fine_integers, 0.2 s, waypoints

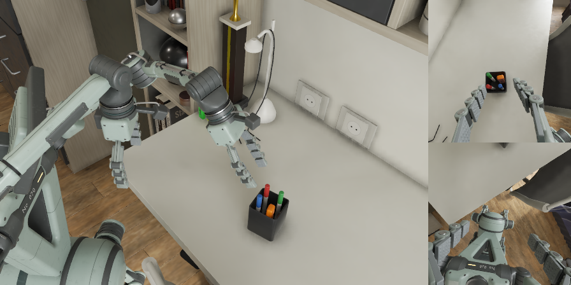R 406 -28 1118, 0 0 -100, 0 -100 0, 116. L 684 18 1071, 49 -19 -85, -34 -94 1, 60. Camera 638 -619 1786, -5 71 -70, 100 8 0
40613,-2837,111836,-31408,-16,4,11600,68430,1827,107102,28806,-5063,8216,6030

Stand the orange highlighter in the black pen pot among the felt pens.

40636,-2839,111827,-31413,-17,-3,11600,67500,2155,107302,28823,-5052,8177,6023
